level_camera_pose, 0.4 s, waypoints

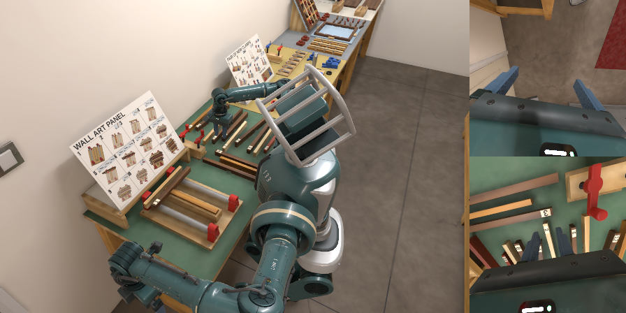R -62 939 1167, 0 100 -1, -89 0 46, 32. L -227 829 343, 0 100 1, 78 0 -63, 110. Base. Camera 1059, 0 68 73, 100 -1 0
R484735542500600499411500546032 L443707336500600501578500437110 B500500500

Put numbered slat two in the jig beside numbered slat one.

R501750568500600500411500546032
